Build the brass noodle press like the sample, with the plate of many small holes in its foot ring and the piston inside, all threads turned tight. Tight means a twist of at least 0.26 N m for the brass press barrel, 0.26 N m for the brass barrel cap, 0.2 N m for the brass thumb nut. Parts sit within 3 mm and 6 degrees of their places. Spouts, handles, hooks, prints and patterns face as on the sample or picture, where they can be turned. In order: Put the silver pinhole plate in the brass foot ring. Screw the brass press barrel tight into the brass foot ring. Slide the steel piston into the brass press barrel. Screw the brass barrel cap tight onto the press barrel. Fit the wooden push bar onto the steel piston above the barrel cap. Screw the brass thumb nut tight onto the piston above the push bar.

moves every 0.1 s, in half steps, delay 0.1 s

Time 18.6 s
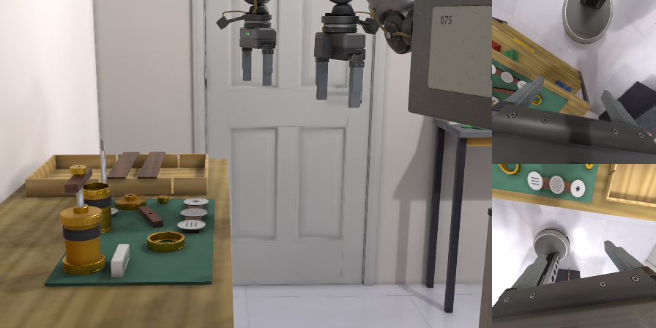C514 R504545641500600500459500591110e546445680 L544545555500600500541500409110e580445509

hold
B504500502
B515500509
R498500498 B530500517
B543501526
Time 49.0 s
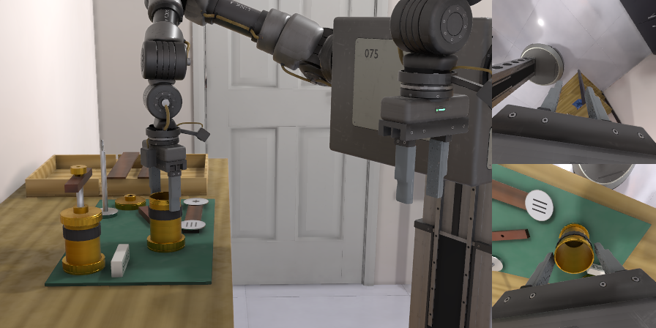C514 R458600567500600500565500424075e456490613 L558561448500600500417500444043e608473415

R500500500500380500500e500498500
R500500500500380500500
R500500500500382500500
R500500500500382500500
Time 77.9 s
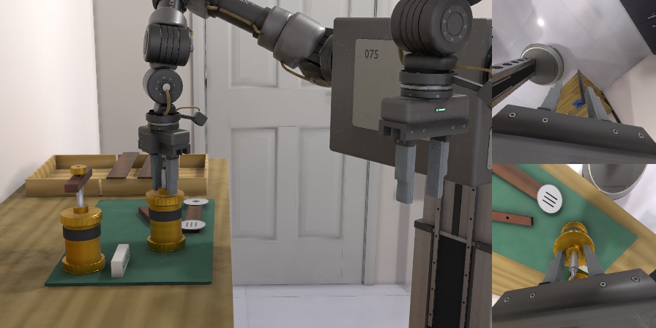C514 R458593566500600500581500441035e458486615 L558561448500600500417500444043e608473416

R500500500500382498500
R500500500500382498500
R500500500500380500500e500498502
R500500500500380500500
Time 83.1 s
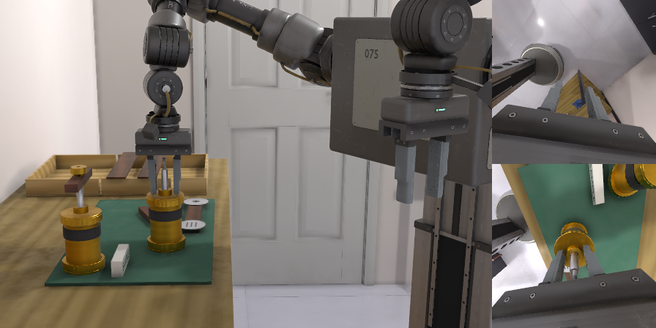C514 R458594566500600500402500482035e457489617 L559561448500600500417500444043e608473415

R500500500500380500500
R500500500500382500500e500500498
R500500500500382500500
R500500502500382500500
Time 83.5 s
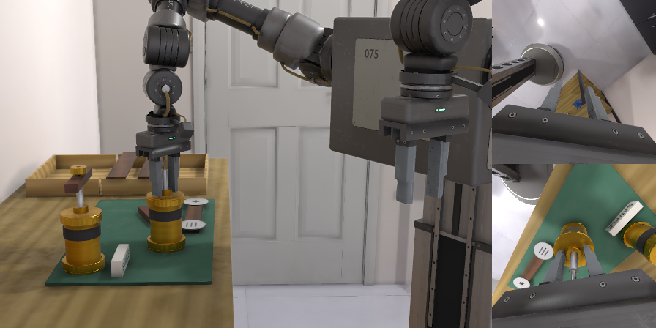C514 R458594566500600500448500415035e457488616 L558561448500600500417500444043e608473415

R500500500500380500500
R500500500500380500500e500498498
R500500500500380500500
R500500500500382500500
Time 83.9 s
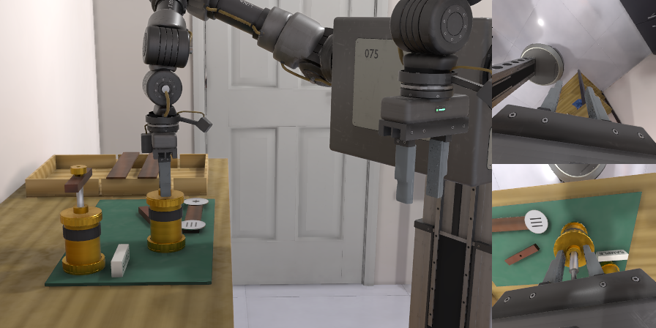C514 R458594566500600500530500405035e458487616 L558561448500600500417500444043e608473415

R500500500500382500500e500498498
R502500500500380500500
R502500500500380500500
R500500500500382500500
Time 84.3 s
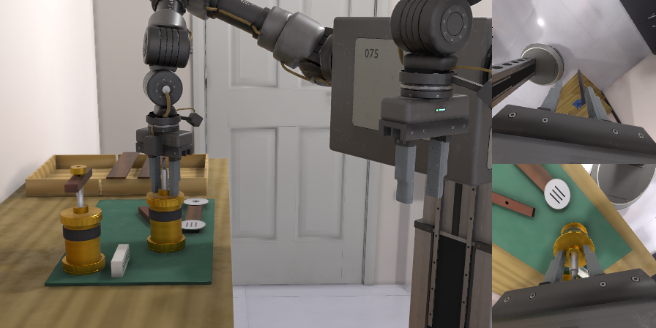C514 R458594566500600500595500469035e458486615 L558561448500600500417500444043e608473415

R500500500500382500500e500500502
R500500500500380500500
R500500502500382498500
R500500502500380498500
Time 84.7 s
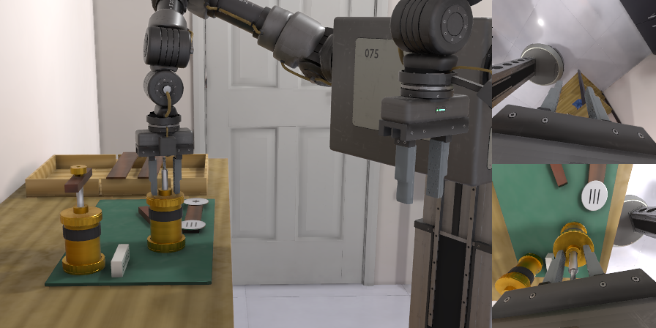C514 R458594566500600500591500541035e458486615 L558561448500600500417500444043e608473415

R500500500500380500500
R500500498500380500500e500498498
R500500500500382500500
R500502500500388500479
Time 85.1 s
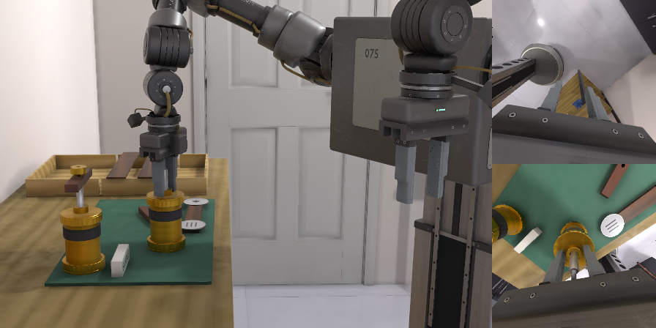C514 R458594566500600500520500598035e458485614 L559562448500600500417500444043e608473415

R500502500500428500500
R500502500500472500500
R500500500
hold
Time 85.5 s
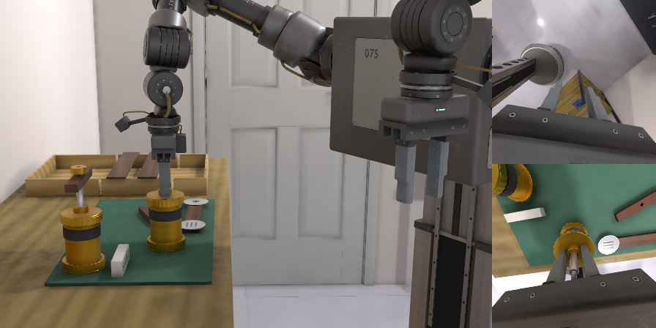C514 R458594566500600500487500599027e458484613 L559561448500600500417500444043e608473415

hold
R500504500500546500500
R500508500500592500500
R500508500500614500500e494514502
R500510500500616500500e494514504
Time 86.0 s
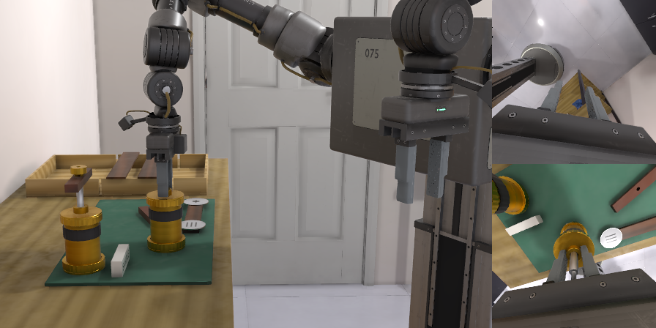C514 R458594566500600500518500598027e458484613 L559561448500600500417500444043e608473415

R500510500500618500500e496510504
R500510500500616500500e496510502
R500510500500618500500e494514502
R500510500500618500500
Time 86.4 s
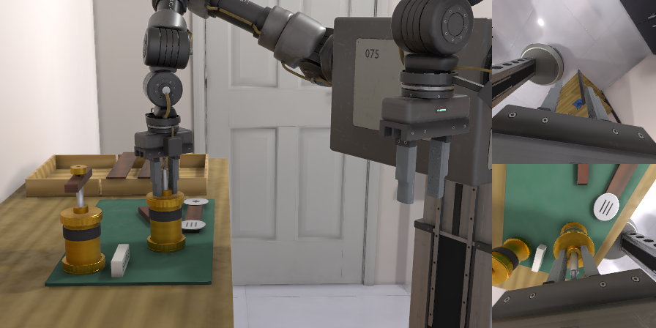C514 R458594566500600500584500555027e458486614 L559562448500600500417500444043e608473415

R500510500500618500500
R500510500500618500500
R500510500500616500500
R500510500500618500500
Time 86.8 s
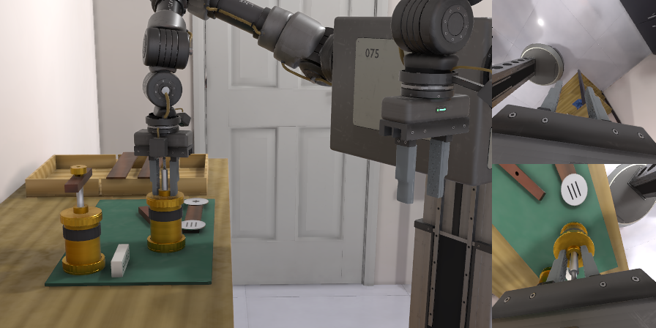C514 R458594566500600500597500476027e457487615 L559561448500600500417500444043e608473415

R502514500500618502500e494516502
R502518500500618502500e492520501
R500522500500616500500e490522497
R500526500500616500500e490520493
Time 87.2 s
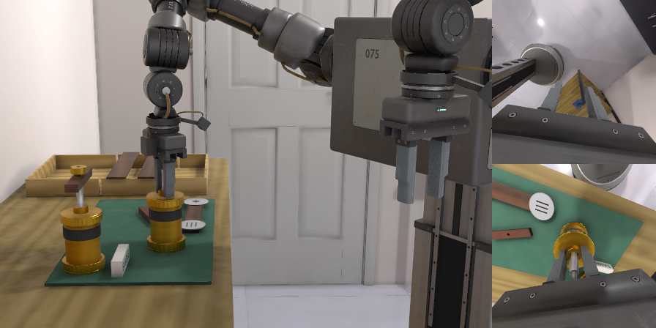C514 R458595566500600500548500412027e457488616 L559561448500600500417500444043e608473415

R502530500500616500500e490522493
R502534500500616500500e490522493
R502534500500620498500e488524495
R502534500500620496500e488526495
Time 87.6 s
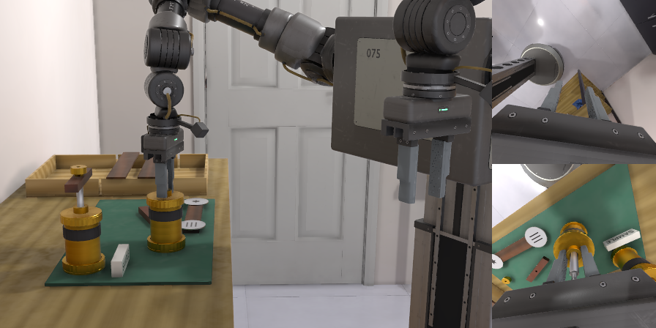C514 R458595566498600500470499405027e457489616 L559561448500600500417500444043e608473415

R500534502498622498500e490526499
R496534504498616498500e492522501
R496534504498590500500e490524499
R494534506500560500500
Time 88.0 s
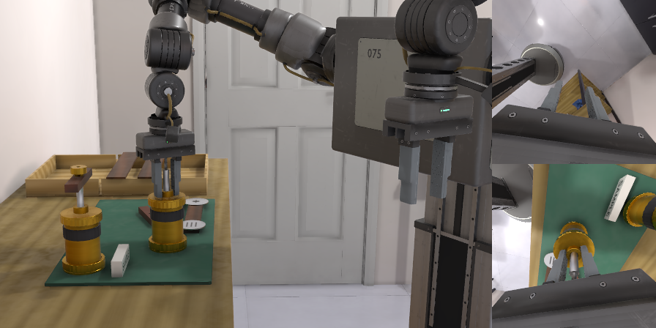C514 R459595566500600500410500456026e456490616 L560562447500600500417500444043e608473415

R496534506500532500500
hold
hold
hold
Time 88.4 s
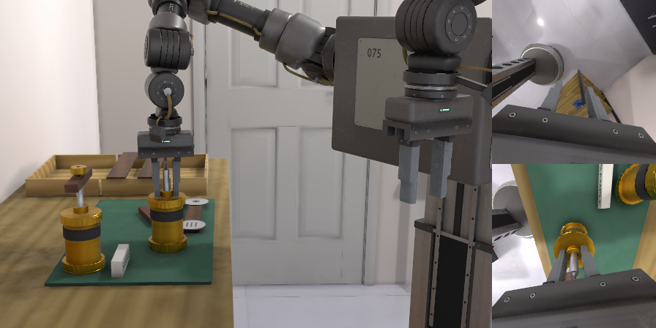C514 R459595566500600500402500480026e456490616 L560561448500600500417500444043e608473415

R494516506
R494502506500506500527
R494498504
hold
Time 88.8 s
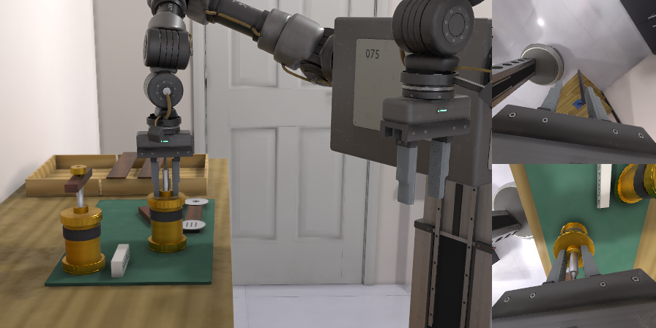C514 R458595566500600500402500482035e456490617 L559562447500600500417500444043e608473415

R502498502
R502496500
R500488502
R495480512500498500500
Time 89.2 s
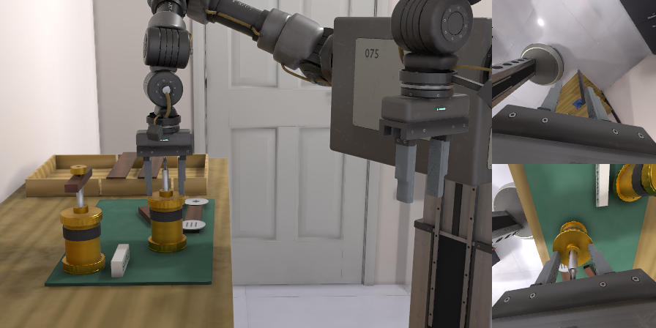C514 R458594567500600500401500483053e457490617 L559561448500600500417500444043e608473415

R485482539500492500500
R475492568500488500500
R469512592500484500500
R467528600500482500500e519546594
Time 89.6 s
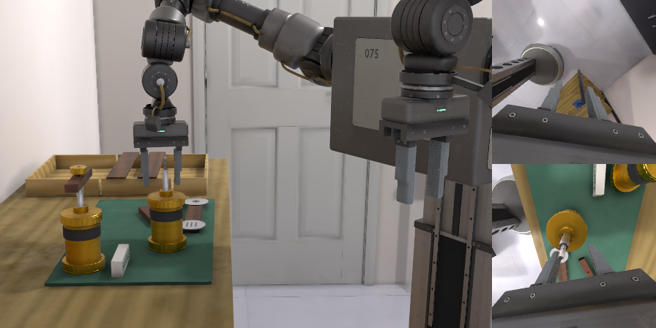C514 R454592578500600500403500476053e460490631 L559561447500600500417500444043e608473415

R465538602502482500500e521554592
R463542598502484500500
R465546596500484500500
R467552592500484502488
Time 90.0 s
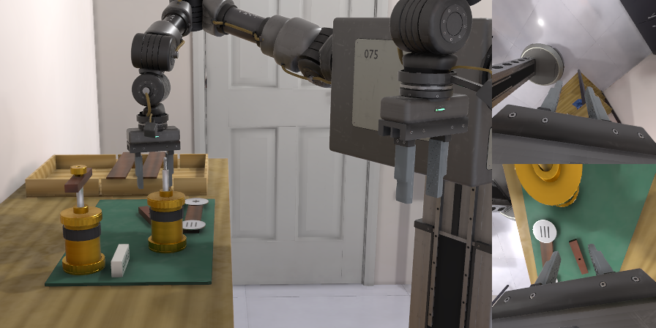C514 R447599596501600500406500465053e464499645 L558561448500600500417500444043e608473415

R474562576502486502500
R480566557502490500500
R488558531502494500500
R493540512
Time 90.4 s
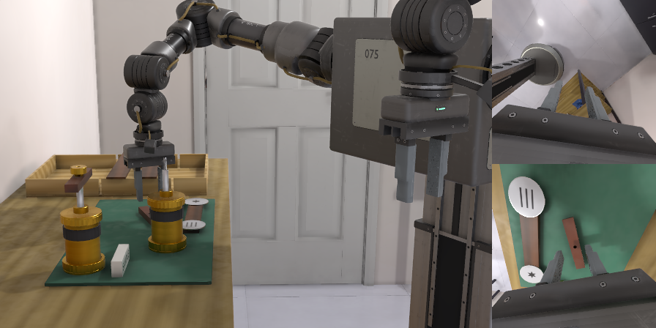C514 R442613611501600500410501457041e467510655 L558561448500600500417500444043e608473415

R500518502
R500504500
hold
R500500500
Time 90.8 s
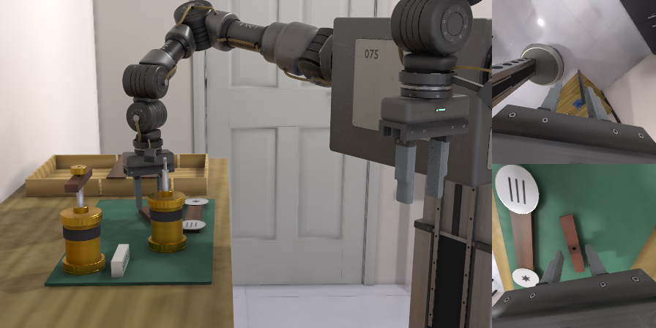C514 R442615611500600500410500457041e467511655 L559561448500600500417500444043e608473415

hold
R500504500
R500510500
R500518500
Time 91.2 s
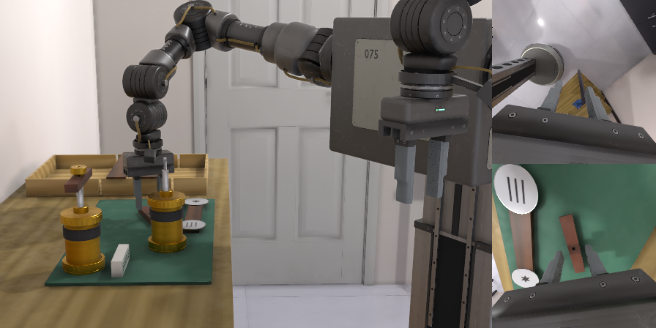C514 R442616611500600500410500457041e467511654 L558561448500600500417500444043e608473416

R500526500
R500528498
R500522500
R500514500
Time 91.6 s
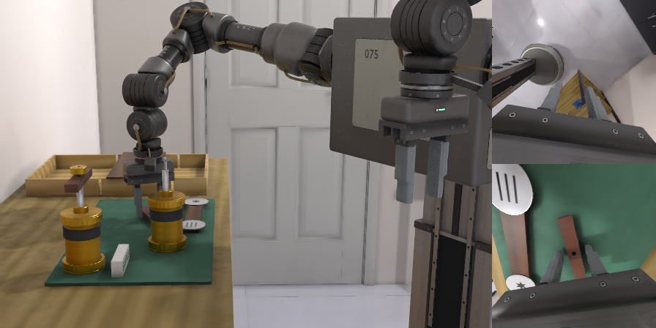C514 R442621611500600500410500457041e465512652 L558561448500600500417500444043e608473416

hold
hold
hold
R500500500500500500469
hold
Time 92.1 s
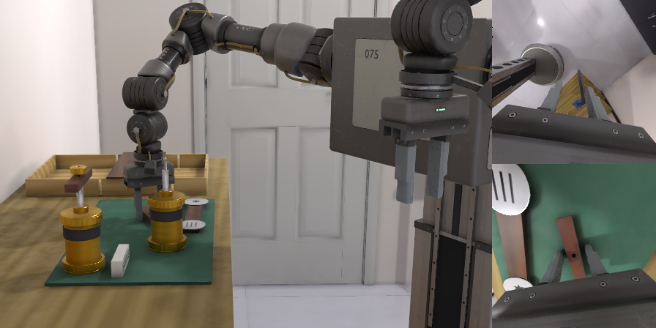C514 R442622611500600500410500457041e465513652 L559561448500600500417500444043e608473415

hold
hold
hold
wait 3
R502488500500490500500
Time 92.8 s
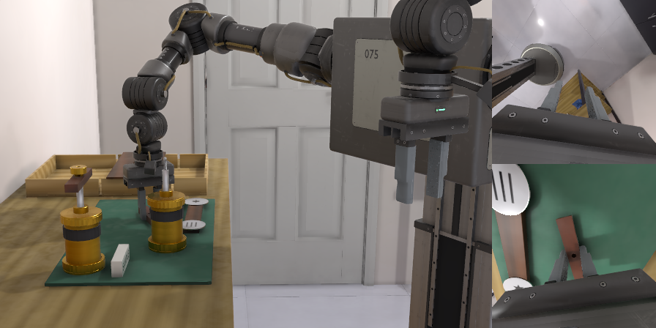C514 R442622611500600500410500457022e465513652 L558561448500600500417500444043e608473415

R502474500500478500500
R502452496500460500500
R503436492500444500500e515478515
R505422482500428500500e513470509
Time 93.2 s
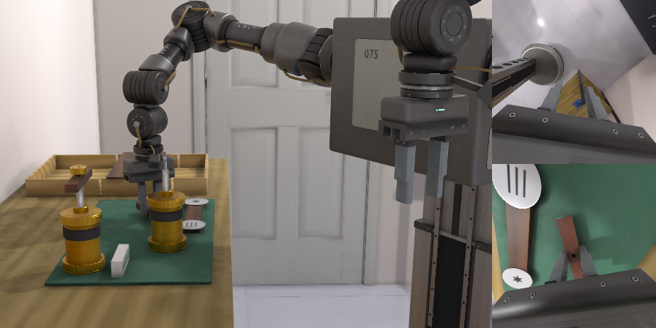C514 R442617611500600500417500444022e466511654 L558561448500600500417500444043e608473415

R510420473500420500500e508462497
R515422461500420498500e501454482
R517426453500420498500
R520430443500418500500
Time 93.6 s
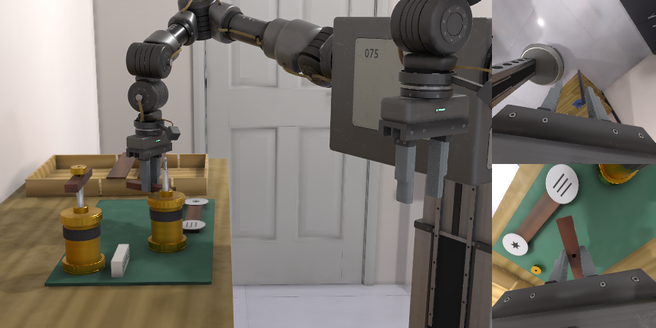C514 R444601606500600500458500409022e468503654 L559561448500600500417500444043e608473415

R523434435500418500500
R525436432500418500500
R527436432500418498500
R525438432500418498500
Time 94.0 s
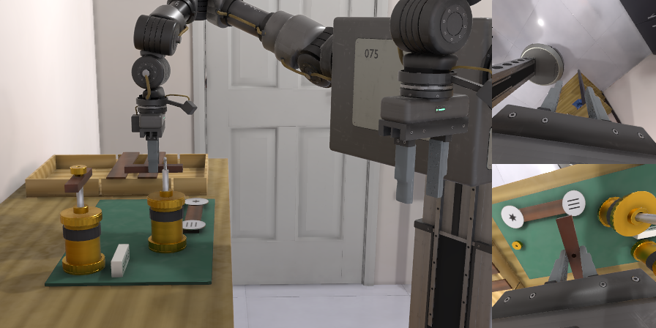C514 R448587594499600500515500401022e467491645 L558561448500600500417500444043e608473415

R525438432500418500500
R525438434500418500500e506450448
R525440434500420498500
R522452439500420498500
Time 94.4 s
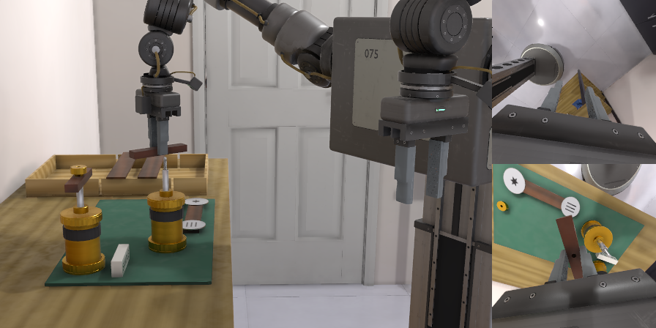C514 R454573578499600501573501432022e468476631 L558562448500600500417500444043e608473416

R520468445498420500500
R515494457498420500500
R512514469500422498500
R505524482500442498500
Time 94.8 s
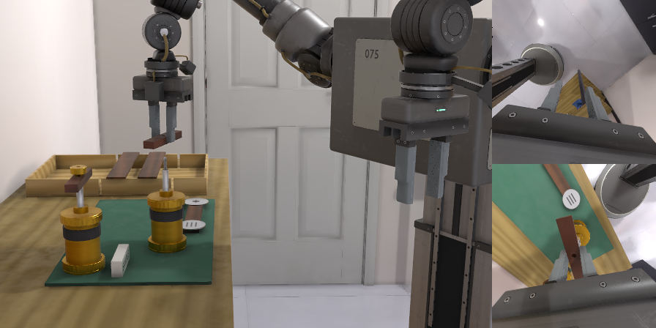C514 R458567568499600500597501476022e469471624 L559561447500600500417500444043e608473416

R501524492500464500500
R500516500500484500500
R502506500500494500500
hold
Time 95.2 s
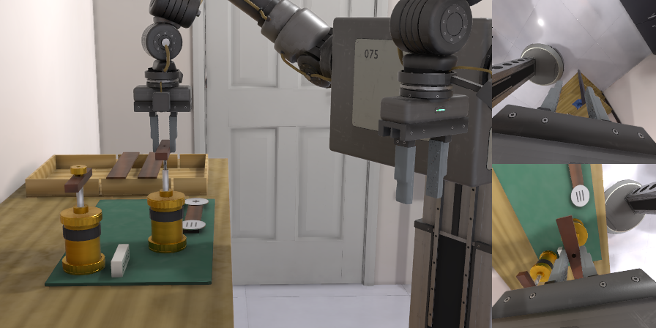C514 R458572566500600501600500506022e467472620 L558561448500600500417500444043e608473415

R500498500
hold
R500502500
R500510502
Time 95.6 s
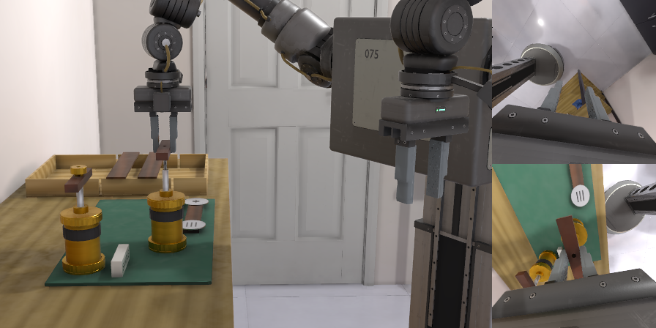C514 R459572566500600500600500506022e467472620 L558561448500600500417500444043e608473415

R502514502
R500514500
R500518500
R500528500e484522499
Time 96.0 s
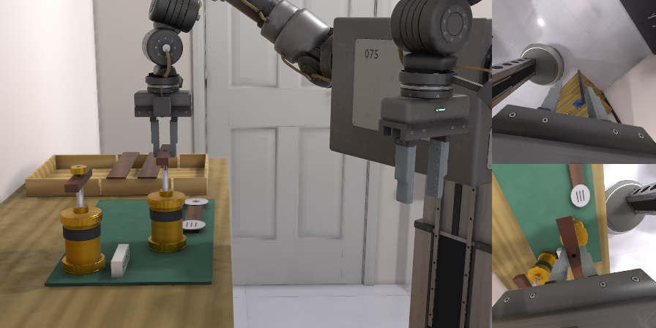C514 R459575566500600500600500506022e466473619 L558561448500600500417500444043e608473415

R502532500
R500526500
R500514500
hold
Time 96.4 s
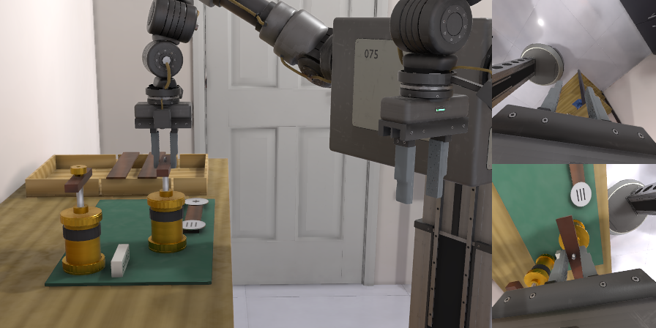C514 R458580566500600500600500506022e463477618 L558561448500600500417500444043e608473415

R502502500
hold
R500502502
R500502502500500500516
hold
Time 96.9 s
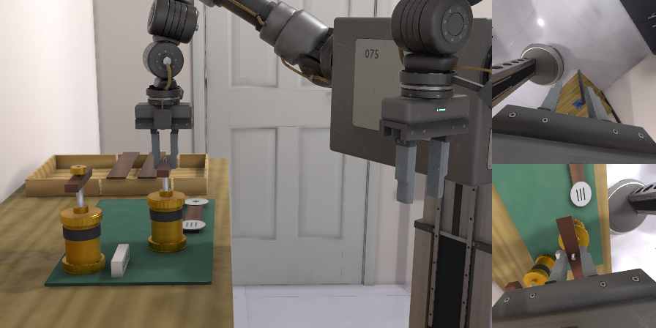C514 R459580566500600500600500506022e463478618 L559561448500600500417500444043e608473415

hold
hold
hold
hold
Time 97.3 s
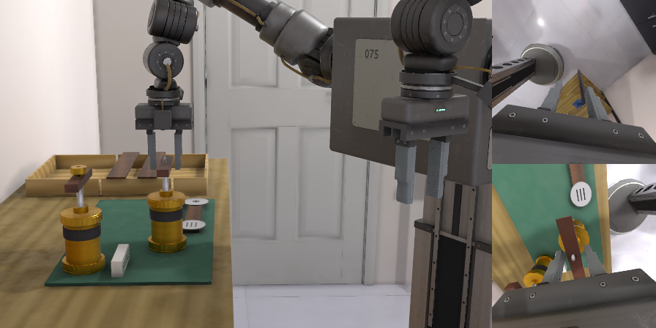C514 R459581566500600500600500506038e463478618 L558561448500600500417500444043e608473415

R500498500500500500509
R500488500
R500474504
R497452520500498500500
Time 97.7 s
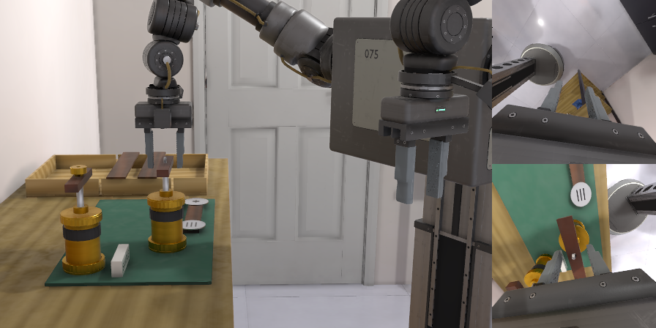C514 R459579566500600500600500506047e463477618 L558561448500600500417500444043e608473415

R493442542
R489466569500496500500
R485500593500494500500
R480528605500494500500
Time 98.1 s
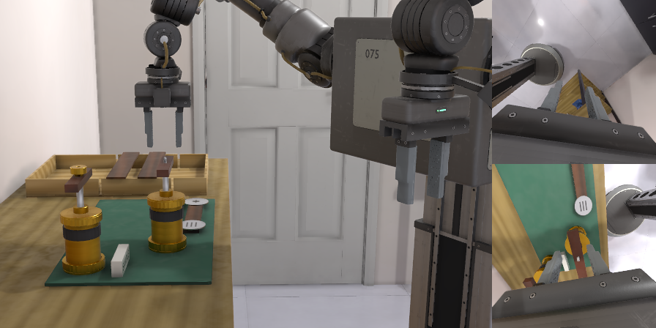C514 R457571576500600500600500508047e469474629 L559562447500600500417500444043e608473415

R478540603500496500500
R481546601502496500500e515568591
R483544599502494500500e522564584
R483544601502494500500e533544573
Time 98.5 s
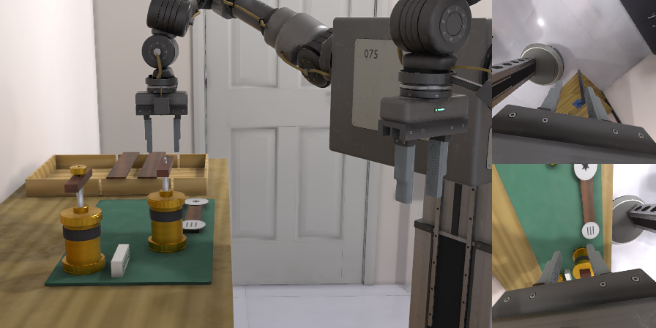C514 R453579597500600500599500512047e472485649 L558561448500600500417500444043e608473415

R483544601502494500500e538532563
R483544601e540524557
R483544601502496502500e540528553
R481546601502494502500e539530549
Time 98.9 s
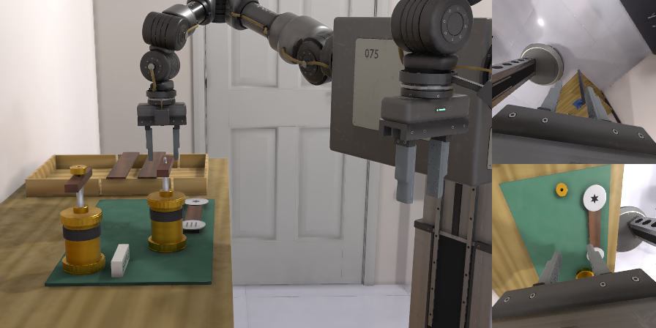C514 R450588618501600500599499516047e480494663 L558561448500600500417500444043e608473415

R481548601502494500500e535522541
R483556597502496500500e524510524
R484566587502496500500e515512517
R487574565e501528512
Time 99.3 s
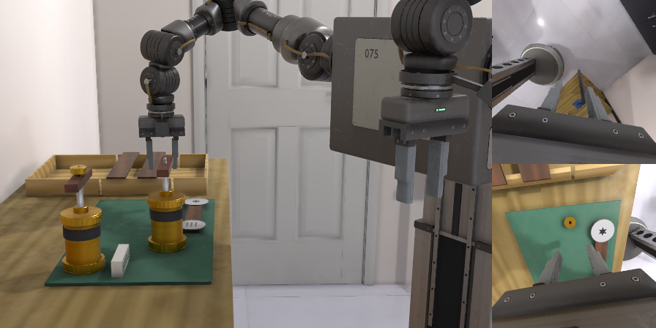C514 R446599637501600500598499520047e486499671 L559561448500600500417500444043e608473415

R491576543500498502500e493540508
R496562522
R499540510
R500516502
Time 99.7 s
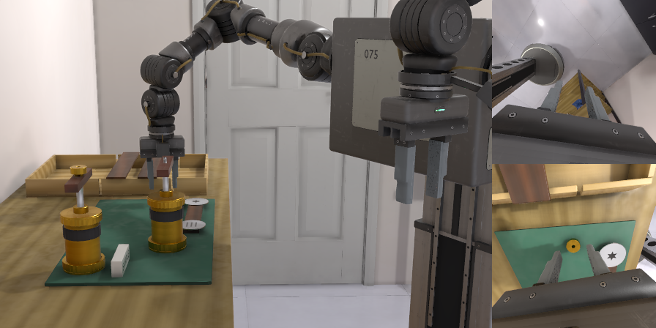C514 R444613645500600499598500521047e486506673 L558561448500600500417500444043e608473415

R500506500502500500500
R500500498
hold
hold
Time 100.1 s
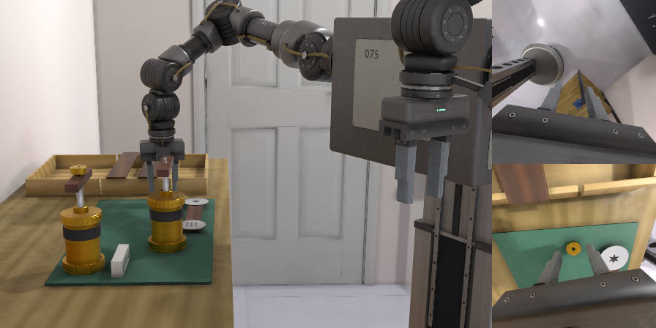C514 R445615645500600500598500521047e485508673 L558561448500600500417500444043e608473415

R500506500
R500514498
R500524498
R498528500
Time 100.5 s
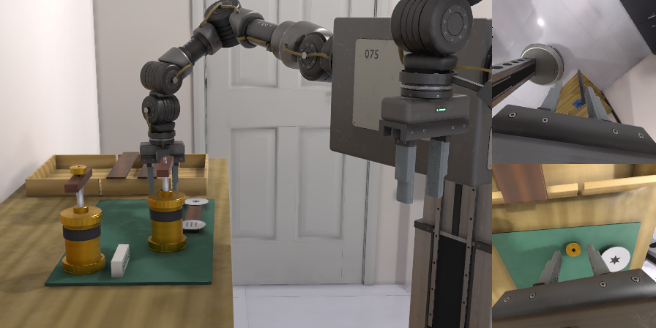C514 R445617645500600500598500521047e485509673 L559561448500600500417500444043e608473415

R500526500
R500520500
hold
hold
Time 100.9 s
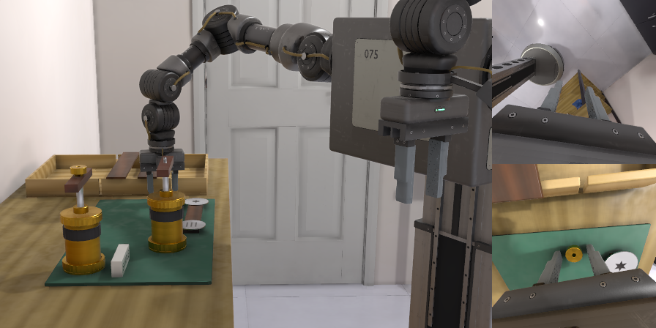C514 R444622645500600500598500521047e484513673 L558561448500600500417500444043e608473415

hold
R500500500500500500476
hold
hold
hold
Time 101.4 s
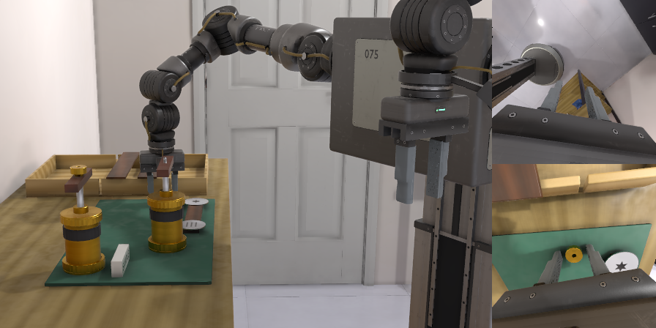C514 R444622645500600500598500521039e484514673 L558561448500600500417500444043e608473415

hold
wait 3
R500486500500496500500
R500470498500490500500
R503442490500478500500
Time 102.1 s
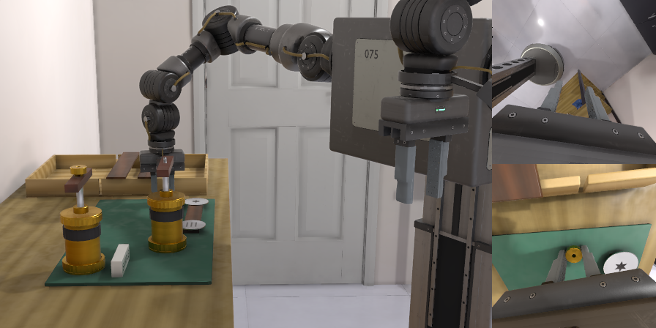C514 R444621645500600500598500522029e484513673 L558561448500600500417500444043e608473415

R505420480500468500500
R507406460500462500500
R510410441500458500500
R514422421500458498500
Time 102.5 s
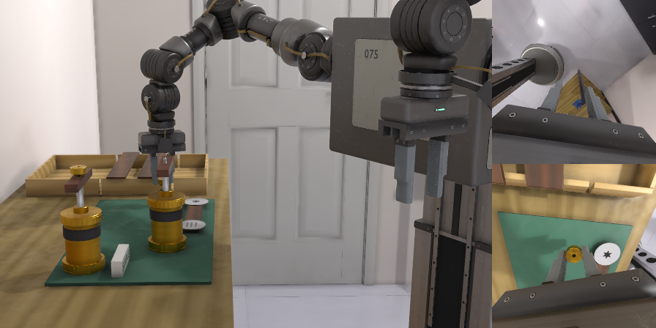C514 R445606641500600500591500541029e486503672 L558561448500600500417500444043e608473416

R517434409500458498500
R517444405500460498500
R515446403498462500500
R517446399498462500500
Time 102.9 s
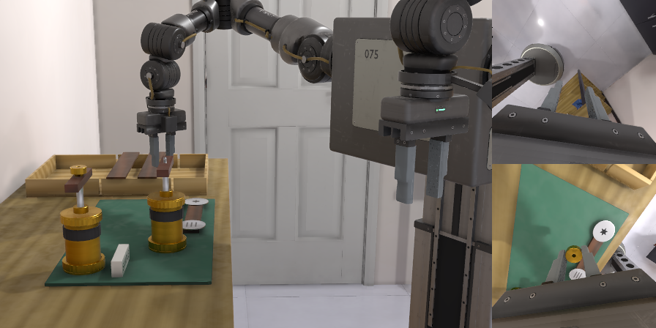C514 R448592623500600501575500566029e482497667 L558561448500600500417500444043e608473416

R520446397498462500500
R520446397498462498500
R518446397498462498500
R518446397498460500500
